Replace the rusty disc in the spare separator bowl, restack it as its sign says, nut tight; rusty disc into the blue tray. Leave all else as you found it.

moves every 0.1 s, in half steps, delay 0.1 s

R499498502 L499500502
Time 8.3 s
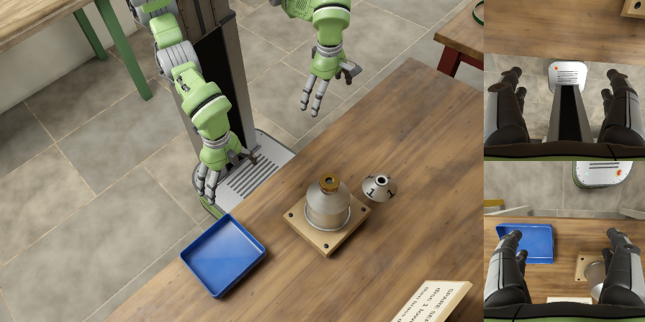C555 R463693378500600500570500571126t518426647i518574647m482574647r482426647e435659444 L530694440500600500430500429126t518574647i518426647m482426647r482574647e506653510

B498495497
B493484490
B487471482
B484466479
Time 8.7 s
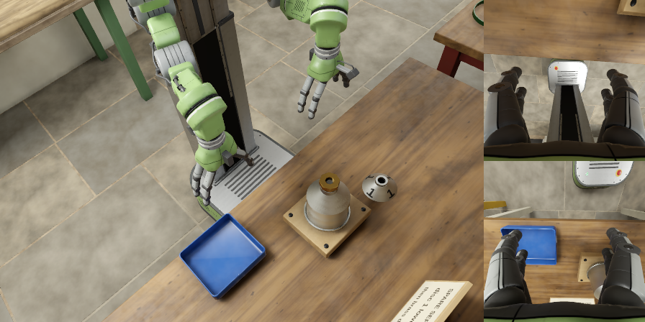C555 R456693376499600500572501569126t518426647i518574647m482574647r482426647e428658442 L524694436499600500428499430126t518574647i518426647m482426647r482574647e500653506

B487471483
B493485491
hold
hold
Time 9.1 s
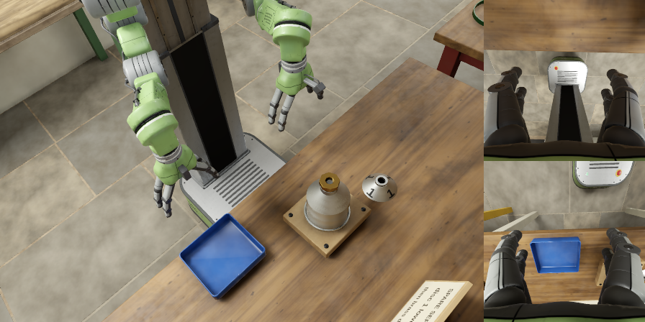C555 R439694371501600500574499567126t518426647i518574647m482574647r482426647e417658440 L508693429501600501426501433126t518574647i518426647m482426647r482574647e491653501

hold
hold
L487496495
hold
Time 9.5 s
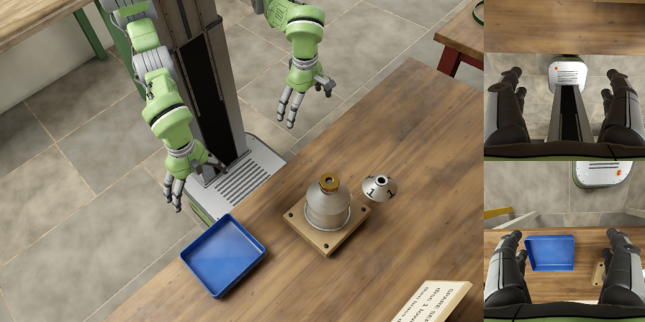C555 R444693373499600500574501567126t518426647i518574647m482574647r482426647e418659440 L513694431499600500426500433126t518574647i518426647m482426647r482574647e492653502

hold
hold
hold
R519502470499508502500e512498466 L510492484499496502500t500498500i500502500m500502500r500498500
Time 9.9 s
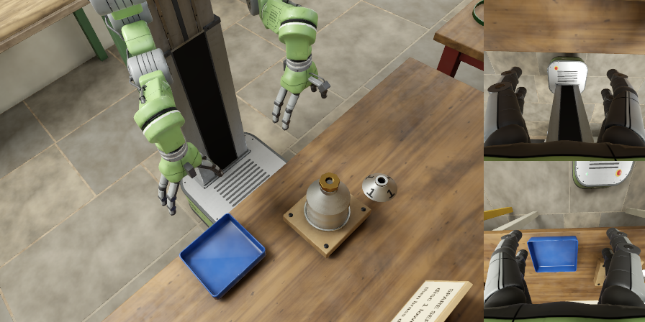C555 R442693372500600500574500567126t518426647i518574647m482574647r482426647e418659440 L511694430500600500426500433126t518574647i518426647m482426647r482574647e492653502

R526506431499516502500e523492432 L507484460499492502500t500492500i500508500m500508500r500492500
R521510403500522500500e527486416 L510476429500488500500t500488500i500512500m500512500r500488500
R505512400498524499500e522484419 L512470411500484500500t500489500i500511500m500511500r500489500
R465506418498524499500e506488441 L513464401498484499500t500492500i500511500m500511500r500489500
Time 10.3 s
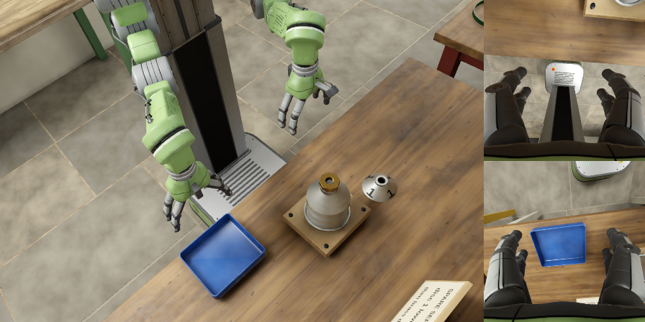C555 R446696355499600501583500556126t518426647i518574647m482574647r482426647e423656424 L514689417499600501432500427109t518562647i518438647m482438647r482562647e496649488

R425500447498524499500e486492468 L514464403498482499500t500494500i500511500m500511500r500489500
R400494476496524499500 L515462406498482499500t500495500i500511500m500511500r500489500e522460406
R392490494498524499500 L515460408496482499500t500495500i500511500m500511500r500489500e520458405
R390492500497524501500 L515462406496482499500t500493500i500511500m500511500r500489500e519458407
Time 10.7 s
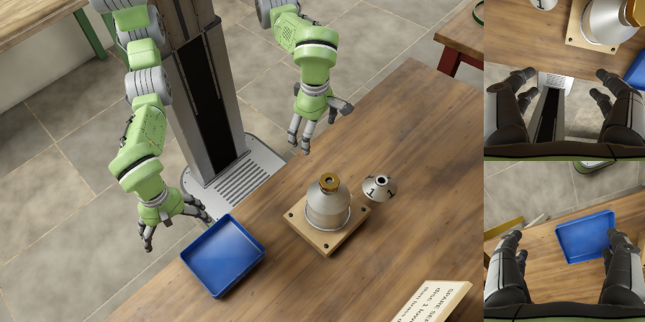C555 R427695347500600500592500540126t518426647i518574647m482574647r482426647e418654421 L518682396500600501442501419089t518555647i518450647m482450647r482550647e500641467

R392494501499524502500 L516464404496482499500t500492500i500504500m500504500r500496500
R392494499499522502500 L517464400496484499500t500491500i500505500m500505500r500495500
R393494497499522502500 L518466405498484499500t500491500i500504500m500504500r500496500
R395494498500522500500 L514472422497486501500t500501500i500505500m500505500r500495500
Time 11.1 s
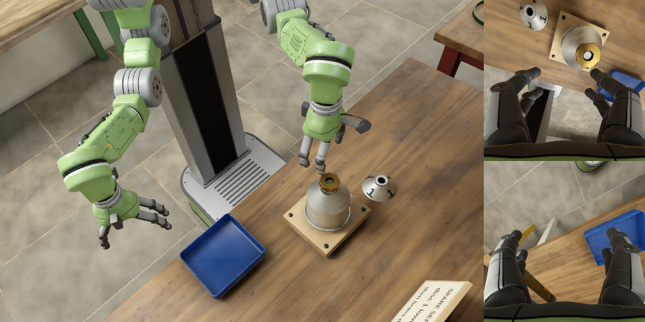C555 R404694346500600500597500524126t518426647i518574647m482574647r482426647e412654420 L521675375500600502452501412072t518545647i518457647m482457647r482543647e504629447

R401492500502522501500 L511476444496488501500t500493500i500517498m500517498r500483498
R425492504501518503500 L505486472t500499500i500501500m500501500r500499500
R450494504499512502500 Lt500496500i500497500m500497500r500503500
R475496504
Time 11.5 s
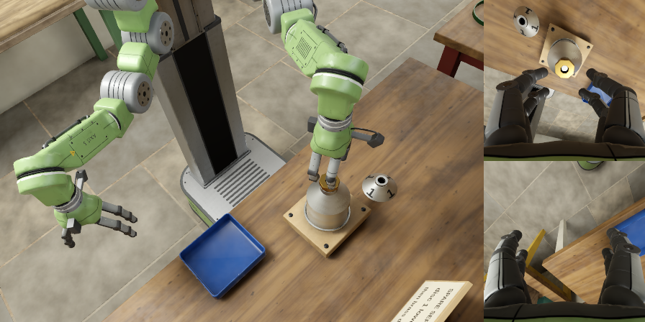C555 R387694346500600500599500511126t518426647i518574647m482574647r482426647e407652417 L522672366499600500457500410063t518542647i518463647m482463647r482537647e506624441

hold
hold
hold
hold
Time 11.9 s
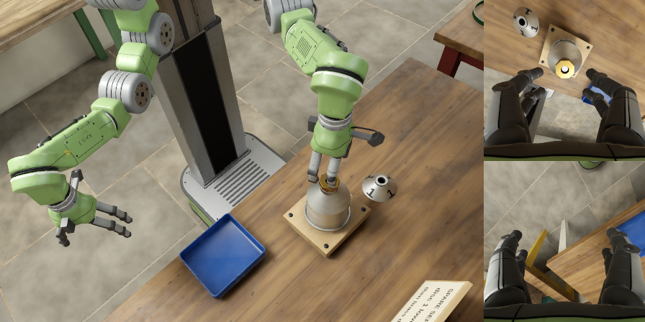C555 R386693346500600500599500511126t518426647i518574647m482574647r482426647e407652417 L522672367499600500457500410066t518541647i518459647m482459647r482541647e506624441

hold
L498496506
R500496506 L497496508
hold
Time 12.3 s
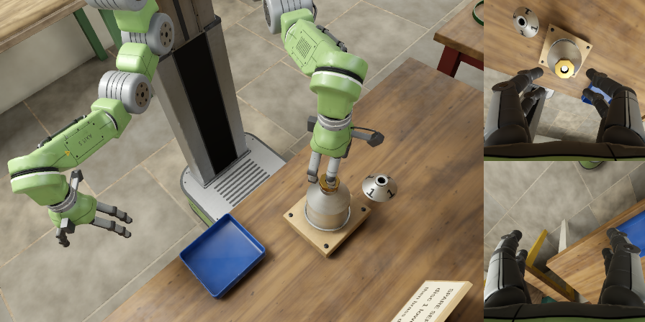C555 R386693346500600500599500511126t518426647i518574647m482574647r482426647e407652417 L522672367499600500457500410066t518541647i518459647m482459647r482541647e505624441

hold
L501498504
hold
L501504503t500495500i500505500m500505500r500495500
L502518501
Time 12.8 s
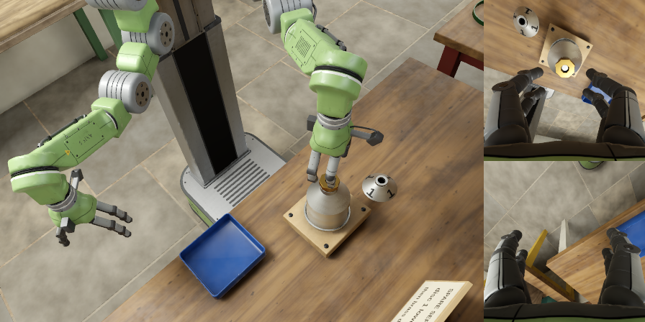C555 R386693346500600500599500511126t518426647i518574647m482574647r482426647e407652417 L522672367500600500457500410064t518540647i518460647m482460647r482540647e505625441

L502532501t500495500i500505500m500505500r500495500
L502544501t500495500i500505500m500505500r500495500
L504546501t500494500i500505500m500505500r500495500
L503544503t500494500i500505500m500505500r500495500
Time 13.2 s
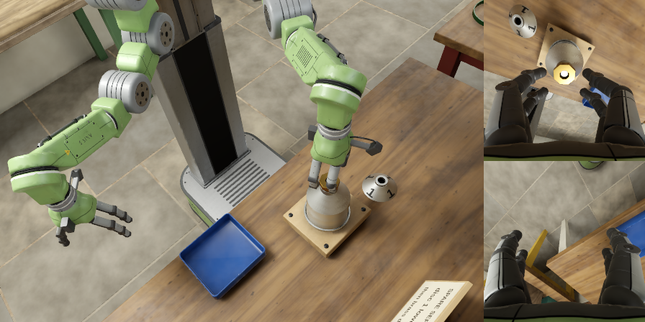C555 R386693346500600500599500511126t518426647i518574647m482574647r482426647e407652417 L523681366499600500457500410051t518533647i518466647m482466647r482534647e506629441

L503536503t500494500i500505500m500505500r500495500
L501526504499502497500t500494500i500505500m500505500r500495500
L499514504t500494500i500505500m500505500r500495500
R499498504 L499506504500500500500t500494500i500505500m500505500r500495500
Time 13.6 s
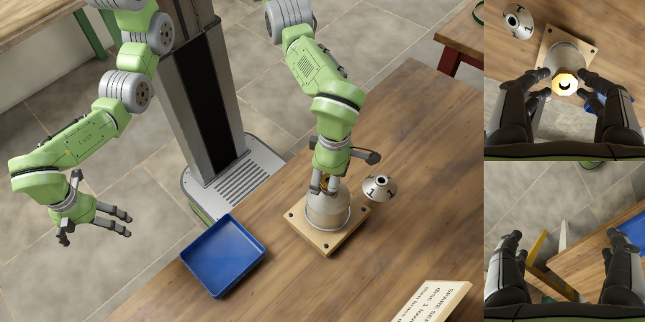C555 R386693346500600500599500511126t518426647i518574647m482574647r482426647e407652417 L523687366501600500456500410038t518526647i518472647m482472647r482528647e505633442

Lt500494500i500505500m500505500r500495500
Lt500494500i500505500m500505500r500495500
Lt500494500i500505500m500505500r500495500
Lt500499499i500505500m500505500r500495500
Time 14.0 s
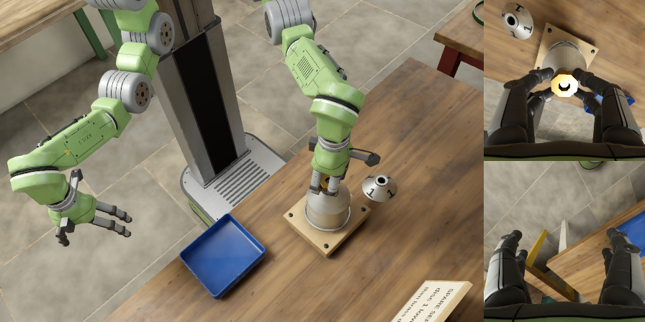C555 R386693346500600500599500511126t518426647i518574647m482574647r482426647e407652417 L523687366500600500457500410026t518520648i518477647m482477647r482523647e505632441

Li500505500m500501500r500499500
Li500505500
Lt500490497i500510496m500512496r500488496
Lt500481493i500521491m500524491r500475490
L499498504t500480493i500522490m500525490r500473489
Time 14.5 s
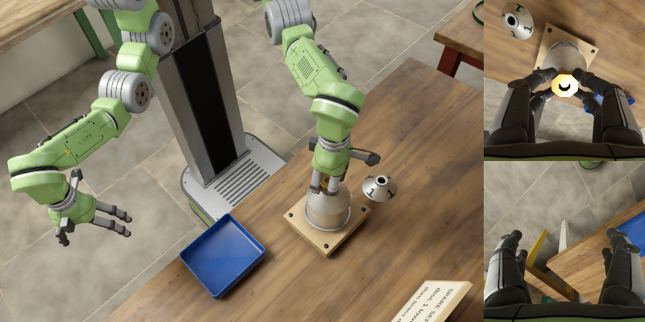C555 R386693346500600500599500511126t518426647i518574647m482574647r482426647e407652417 L523687366500600500457500410021t519519647i518482646m482479646r482521647e505632441

hold
L501496504500496500500i500522490r500476490
L501496504500486500500m500524490
L501496504500472500500
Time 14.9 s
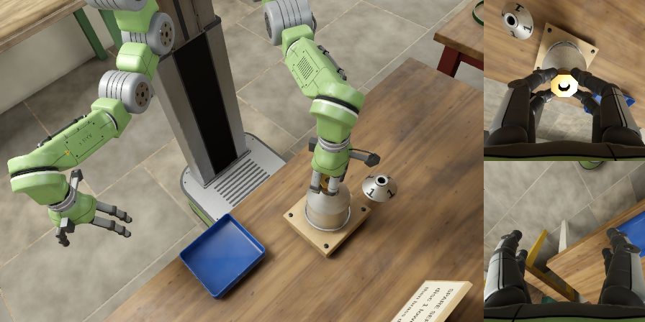C555 R386693346500600500599500511126t518426647i518574647m482574647r482426647e407652417 L523687366500600500459500409019t519517646i518482646m482480646r482520646e505632441

L501496504500452500500
L501496504500430500500
L501496504498408499500
L501496504498394499500t499483492i500524489m500526489r500475489
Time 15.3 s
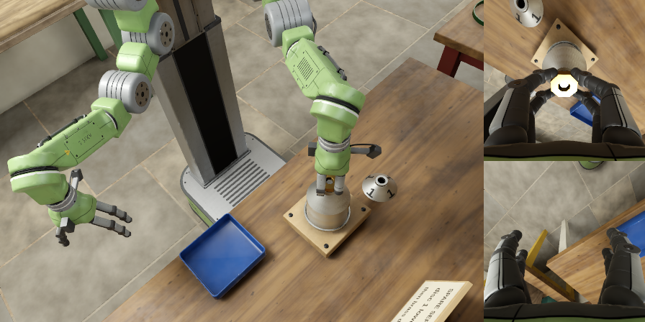C555 R386693346500600500599500511126t518426647i518574647m482574647r482426647e407652417 L523687366500600500499500400018t519516646i518482646m482480646r482519646e506634441

L499496504500388500500t499481491i500527487m500529487r500472487
L499496504500388500500t499478490i500530485m500532485r500469485
L499496504500388500500t499477489i500531483m500533483r500468483
L499496504500388500500
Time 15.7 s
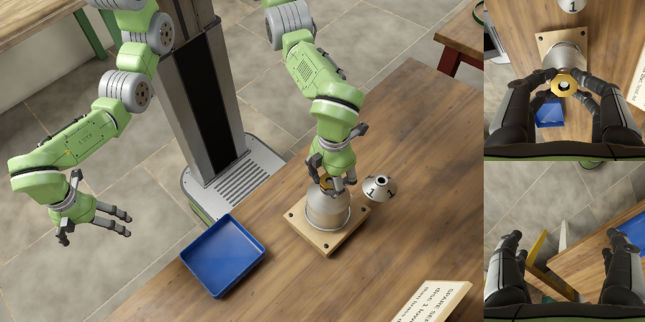C555 R386693346500600500599500511126t518426647i518574647m482574647r482426647e407652417 L523687366500600500572500431018t519516646i518482646m482480646r482519646e505637441

L499496504500388500500t499478489
L501496503500388500500
L501496503500388500500
L501496503500386500500
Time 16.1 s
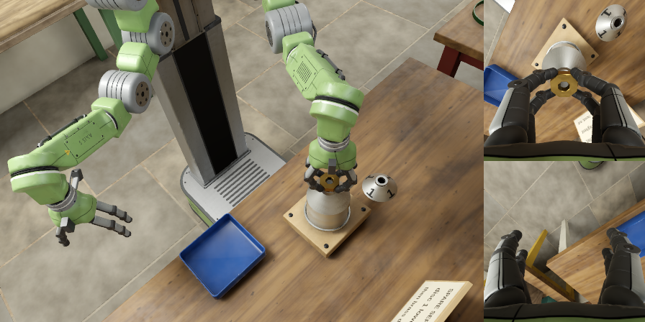C555 R386693346500600500599500511126t518426647i518574647m482574647r482426647e407652417 L523687366500600500600500507018t520516646i518482646m482480646r482519646e506638440

L501496503500386500500
L501496503500386500500
L501496503500388500500
L501496503498388499500
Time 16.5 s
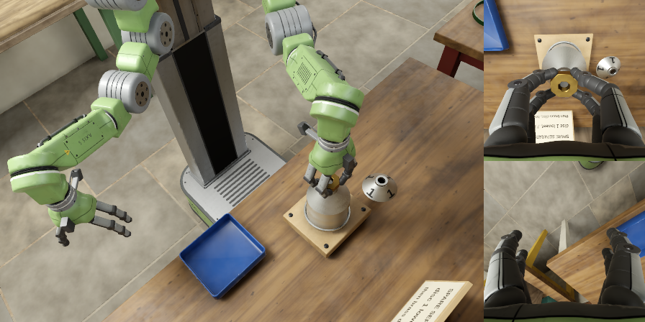C555 R386693346500600500599500511126t518426647i518574647m482574647r482426647e407652417 L523687366500600501562499579018t520516646i518482646m482480646r482519646e506639440

L503496503498388499500
L503496503500388500500
L503496503500386500500
L503496503500386500500
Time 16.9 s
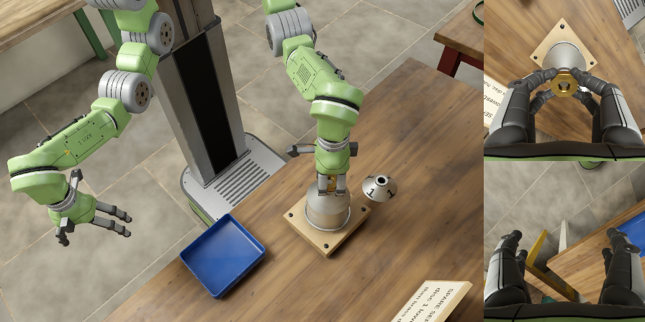C555 R386693346500600500599500511126t518426647i518574647m482574647r482426647e407652417 L522687366500600501485499599018t520516646i518482646m482480646r482519646e506640440

L503496503500388500500t498478489i501531484m501532484r501468484
L503496503500408500500
L502496505498450499500
Li501531484m501532484r501468484
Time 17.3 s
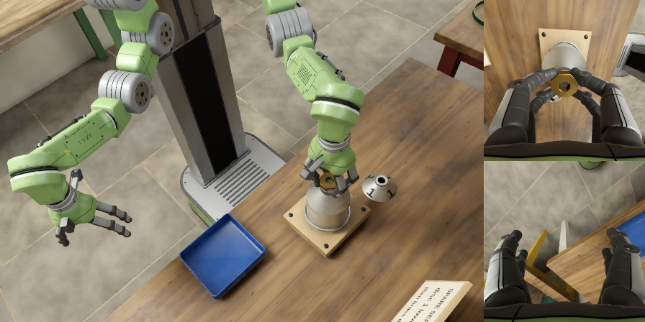C555 R386693346500600500599500511126t518426647i518574647m482574647r482426647e407652417 L522687366500600500423499564018t519516646i518482646m482480646r482519646e506640440

Li501531484m501532484r501468484
Li501531484m501533484r501468484
Lt499487495i501518493m501519493r501481493
L502494505t500499500i500502500m500502500r500498500
Lt500501500i500499500m500499500r500501500
L502494505t500501500i500499500m500499500r500501500
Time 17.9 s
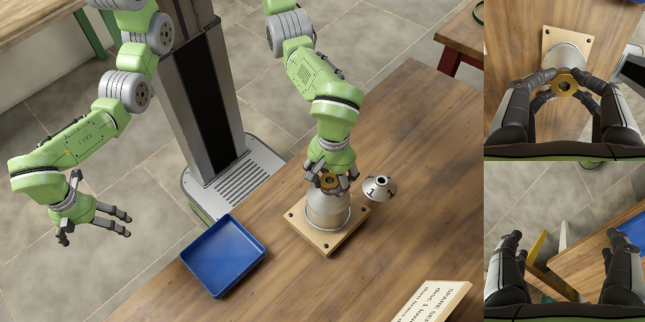C555 R386693346500600500599500511126t518426647i518574647m482574647r482426647e407652417 L523687366500600500422500562020t520517647i518481647m482479647r482520647e506640440

Lt500501499i500499499m500499499r500501499
Lt500501499i500498499m500498499r500501499
L501498504500520500500t499509499i500492499m500492499r500507499
L501498504500562500500t499511500i500490500m500491500r500509500
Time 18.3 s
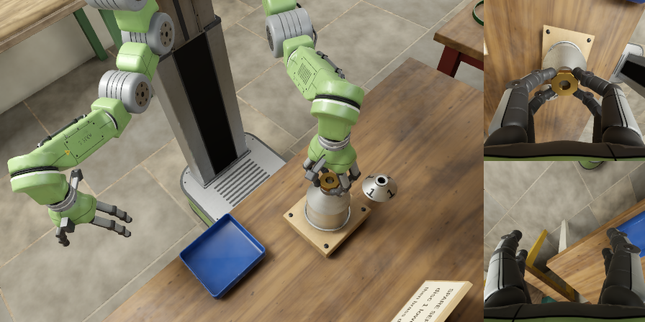C555 R386693346500600500599500511126t518426647i518574647m482574647r482426647e407652417 L523686366500600500423500564026t520520646i518478646m482477646r482523646e506640440

L501498504500594500500t498511500i500493501m500494501r500507501
L499500504500604500500t499503501i500497501m500499501r500502501
L499498504500606500500t500499500
L499498504500606500500i500501500m500501500r500499500
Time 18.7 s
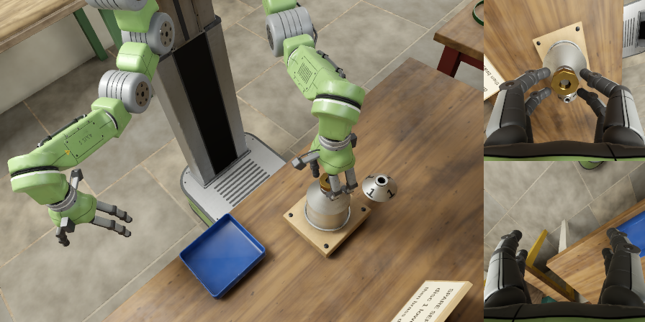C555 R386693346500600500599500511126t518426647i518574647m482574647r482426647e407652417 L523686366500600500479500598044t518531647i518470647m482470647r482530647e506639440

L501498504500606500500t500499500
L501498504500606500500
L501498504500606500500
L499498504500606500500
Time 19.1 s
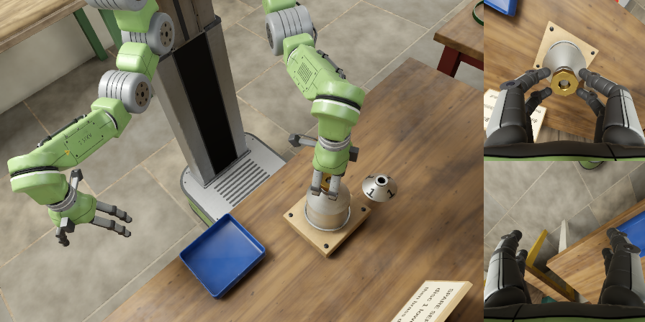C555 R386693346500600500599500511126t518426647i518574647m482574647r482426647e407652417 L523686366500600500555500584042t518529647i518471647m482471647r482529647e506638440

L499498504500606500500
L499498504500606500500
L501498504498606499500
L501498504498606499500
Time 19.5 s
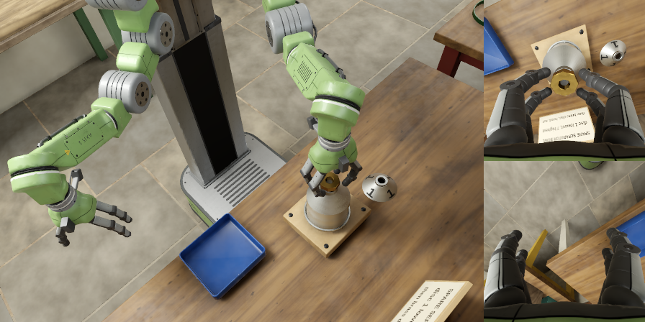C555 R386693346500600500599500511126t518426647i518574647m482574647r482426647e407652417 L523686366500600501598500521042t518529647i518471647m482471647r482529647e506637440

L501498504500606500500
L501498504500606500500
L501498504500606500500
L499498504500606500500
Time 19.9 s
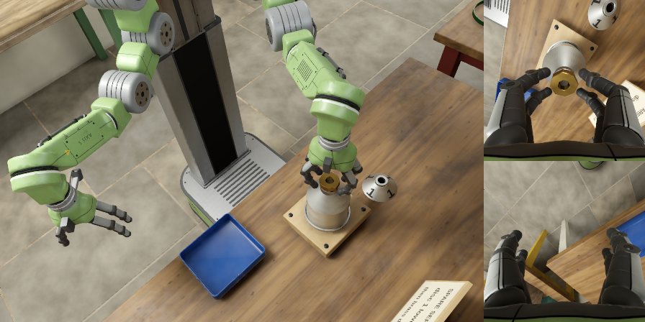C555 R386693346500600500599500511126t518426647i518574647m482574647r482426647e407652417 L523686366500600500584500446042t518529647i518471647m482471647r482529647e506635441

L499498504500606500500
L501498504498606499500
L501498504498606499500
L501498504500606500500
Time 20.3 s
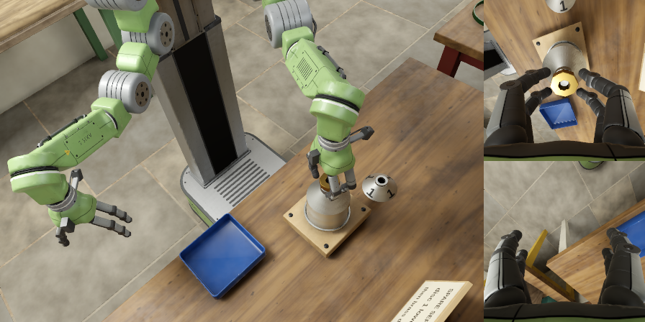C555 R386693346500600500599500511126t518426647i518574647m482574647r482426647e407652417 L523686366500600500521500402042t518529647i518471647m482471647r482529647e505633441

L499498504500606500500
L499498502500606500500
L499498504500606500500
L501496504498606499500
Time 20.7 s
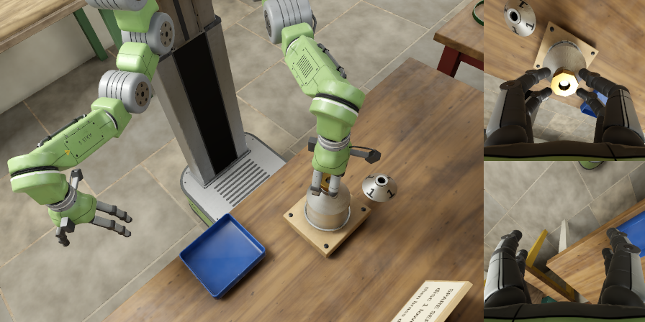C555 R386693346500600500599500511126t518426647i518574647m482574647r482426647e407652417 L523686366500600500446500416042t518529647i518471647m482471647r482529647e505630441

L501498504500606500500
L501498504500606500500
L501498504499586502500
L501500504500546500500
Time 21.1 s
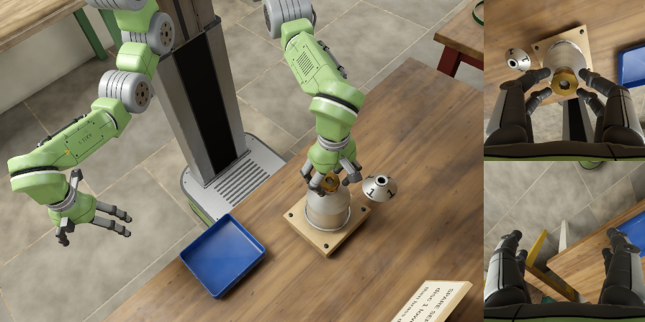C555 R386693346500600500599500511126t518426647i518574647m482574647r482426647e407652417 L523686366500600500403500478042t518529647i518471647m482471647r482529647e505627442

hold
hold
hold
Lt500495500i500505500m500505500r500495500
L499500502497498501500
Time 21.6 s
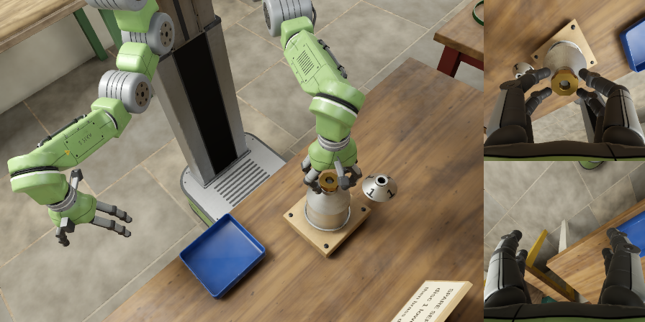C555 R386693346500600500599500511126t518426647i518574647m482574647r482426647e407652417 L523686366500600500401500490042t518529647i518471647m482471647r482529647e505627442

Lt500495500i500505500m500505500r500495500
Lt500495500i500505500m500505500r500495500
Lt500495500i500505500m500505500r500495500
L501498504500494500500t500495500i500505500m500505500r500495500
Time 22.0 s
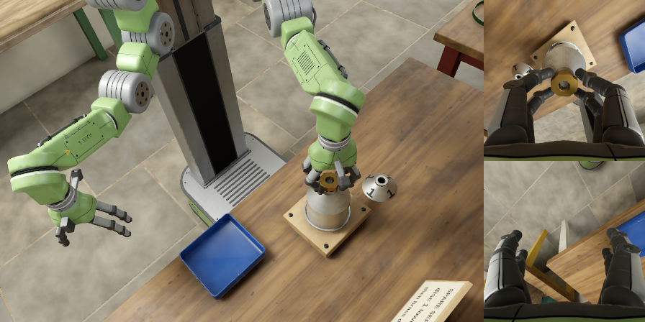C555 R386693346500600500599500511126t518426647i518574647m482574647r482426647e407652417 L523687366500600499401500489029t518522647i518477647m482477647r482523647e505627442

L501498504500456500500t500495500i500505500m500499500r500499500
L501498504500416500500t500499499i500502499m500502499r500497499
L499498504500398500500t500490496i500513495m500515495r500485495
L499498504500394500500t500482492i500525488m500528488r500473488
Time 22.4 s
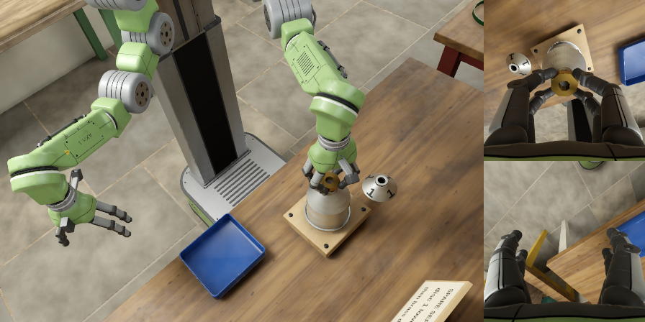C555 R386693346500600500599500511126t518426647i518574647m482574647r482426647e407652417 L523686366500600499413500450024t518520647i518480647m482478647r482522647e505630442

L499498504500394500500t500476489i500533483m500535483r500466483
L499496504500394500500m500533484
L499496504500394500500t499479490
L499496504500392500500
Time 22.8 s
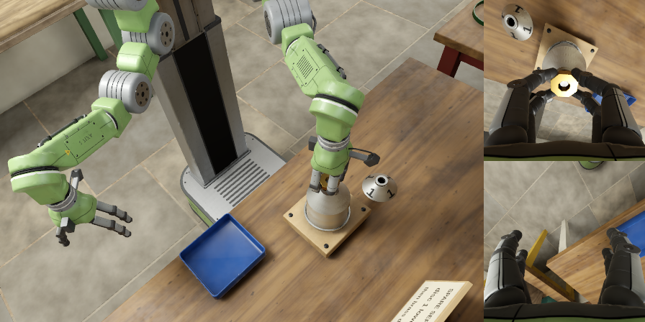C555 R386693346500600500599500511126t518426647i518574647m482574647r482426647e407652417 L523687366500600500473500404019t519517646i518482645m482481646r482519646e505633441

L499496504500394500500
L499496504500394500500
L499496504500394500500
L499496502500394500500
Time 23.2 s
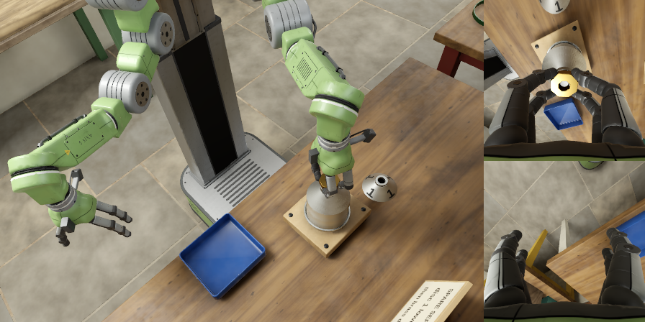C555 R386693346500600500599500511126t518426647i518574647m482574647r482426647e407652417 L523687366500600500550500413019t519517646i518482645m482481646r482519646e505635441

L499496502500394500500
L499496502500394500500
L499496502500394500500
L499496502500394500500
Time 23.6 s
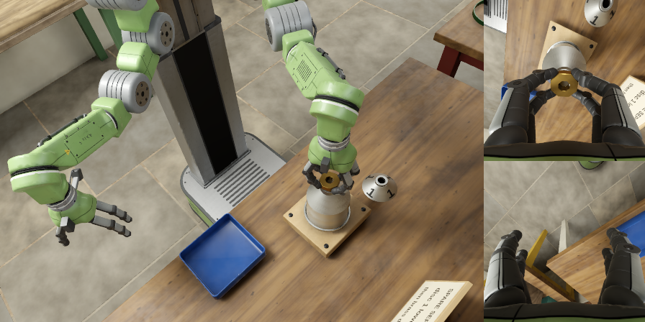C555 R386693346500600500599500511126t518426647i518574647m482574647r482426647e407652417 L523687366500600501596500473019t519517646i518482645m482481646r482519646e506637440

L499496502500394500500
L499496502500392500500
L499496502500394500500
L499496502500394500500
